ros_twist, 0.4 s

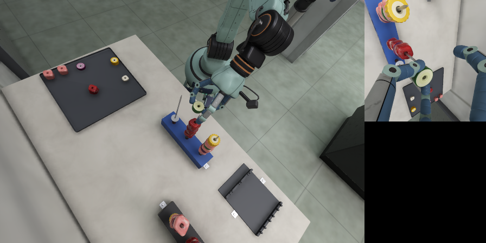R 495 2 302, 49 -27 -83, 30 -84 45, 58, tips 0 -9 146, 50 29 147, -38 23 147. Base. Camera 773 -45 743, -44 0 -90, -32 93 16

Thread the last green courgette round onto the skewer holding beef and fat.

twist: {linear: {x: 0.023, y: 0.026, z: -0.057}, angular: {x: 0.00, y: 0.00, z: 0.00}}
gripper: {position: 0.043}
thumb: {thumb_x: 0.000, thumb_y: 0.000, thumb_z: 0.000}
index: {index_x: 0.000, index_y: 0.000, index_z: 0.000}
middle: {middle_x: 0.000, middle_y: 0.000, middle_z: 0.000}
cmd_vel: {linear: {x: 0.000, y: 0.000}, angular: {z: 0.000}}
